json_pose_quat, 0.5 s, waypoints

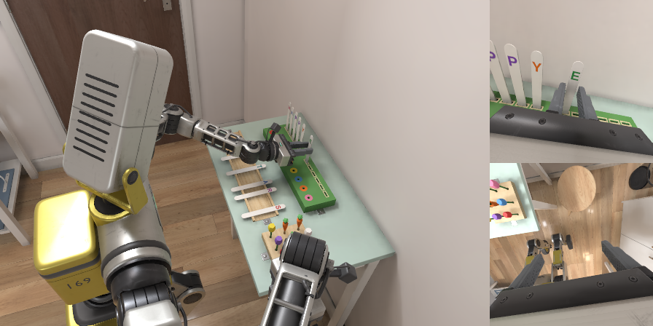R 298 -286 261, 0 0 -100, 0 -100 0, 110. L 643 241 103, 98 -7 -19, -7 -100 1, 23. Base. Camera 114 -502 947, 26 64 -72, 93 -37 1
{"right": {"position": [0.298, -0.286, 0.261], "rotation": [0.000, -1.000, 0.001, 0.000], "gripper": 0.110}, "left": {"position": [0.643, 0.241, 0.103], "rotation": [0.025, 0.769, -0.024, 0.638], "gripper": 0.023}, "base": [0.000, 0.000, 0.000]}

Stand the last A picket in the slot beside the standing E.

{"left": {"position": [0.562, 0.239, 0.100], "rotation": [0.013, 0.911, -0.028, 0.410]}}
